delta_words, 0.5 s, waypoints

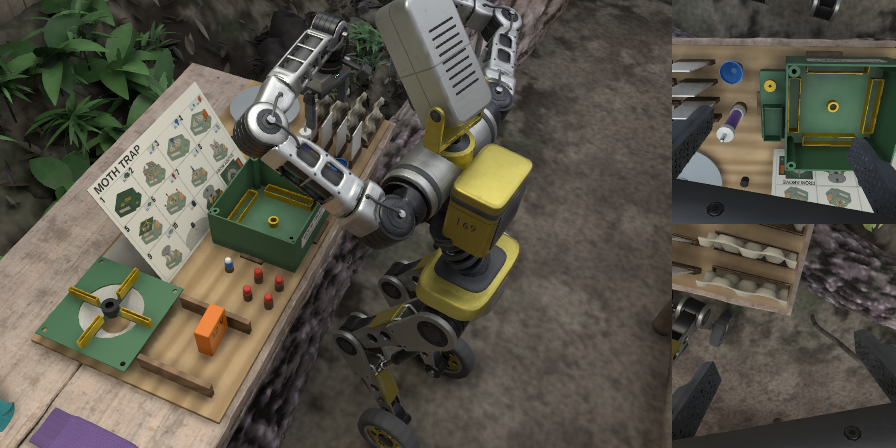R 184 1038 1499, 0 100 0, -6 0 100, 110. L 9 949 1149, 0 100 0, -58 0 -81, 110. Base. Camera 1289, 2 76 65, 100 -3 0

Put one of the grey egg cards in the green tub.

R right 1 tipaway 0 L right 0 tipaway 0 B500500609
